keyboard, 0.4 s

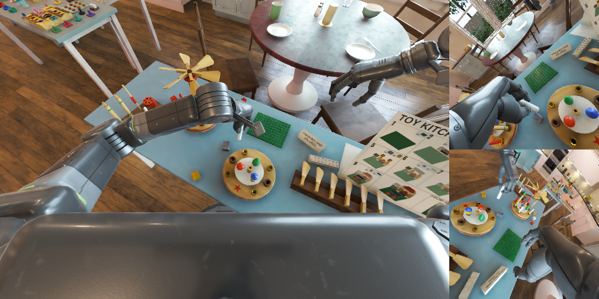R 379 374 375, 0 100 0, -91 0 42, 51, tips 15 14 124, 24 79 125, 6 80 125, -10 40 66, -21 39 60. L 53 450 316, 0 100 0, -59 0 -80, 5, tips 15 -38 124, 24 -59 125, 6 -57 125, -10 -42 56, -22 -42 51. Base. Head 0 62. Camera 705, 0 89 47, 100 0 0

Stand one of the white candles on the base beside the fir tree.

L> d78 f47 s34 e5 x5
